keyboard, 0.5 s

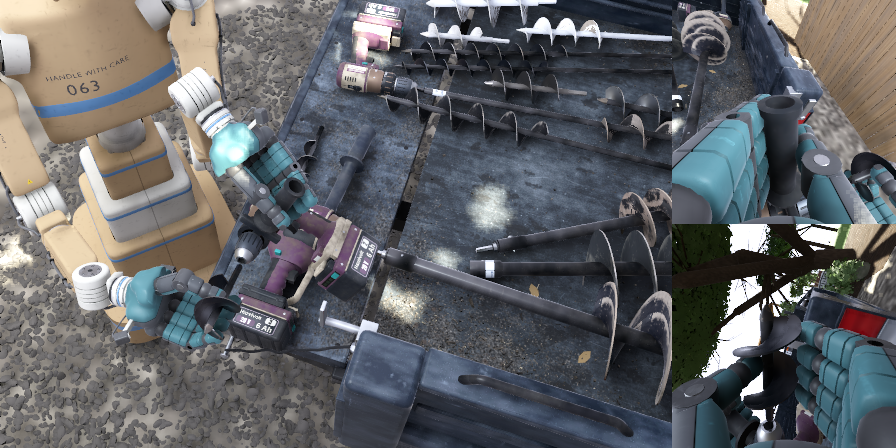R -191 1257 557, 95 -19 -26, 13 96 -26, 39, tips 0 -38 180, 43 26 184, 14 26 184, -14 26 184, -43 26 184. L -72 1168 729, 63 42 -65, -55 -35 -76, 21, tips 0 23 194, 43 -24 197, 14 -24 197, -14 -23 197, -43 -23 197. Camera 1581, 2 86 51, 100 -2 0

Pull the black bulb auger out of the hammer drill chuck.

R> a5 r4 s20 x15 thumb 0 4 -1 index 0 -2 -1 middle 0 -1 -1 ring 0 -1 -1 little 0 -1 -1 L> x15 middle 0 0 -1
